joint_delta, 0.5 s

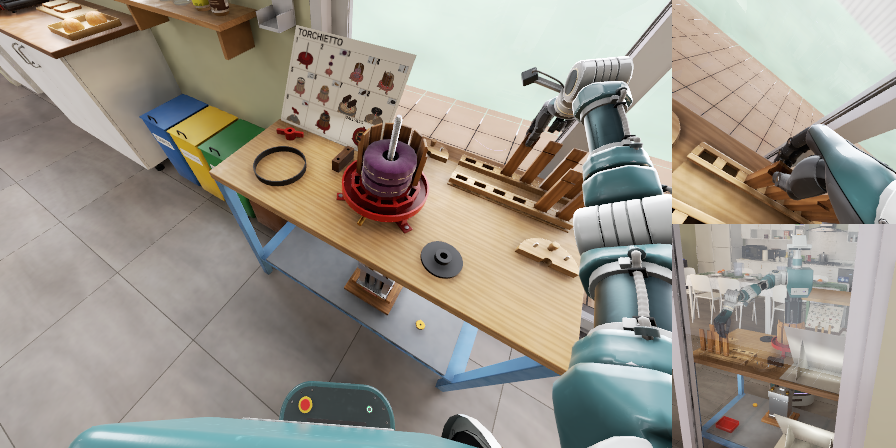R joints 72 38 -38 39 36 -67 21, 735 -480 147, 0 0 -100, 86 -51 0, 5, tips 15 37 125, 23 57 125, 7 56 126, -10 40 61, -21 40 55. Torso joints 622. Base. Camera 127 0 573, 58 4 -82, 6 -100 0

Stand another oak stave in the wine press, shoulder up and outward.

R547506508513508453462495t501509497i499496499m499495498r500501497l500501497
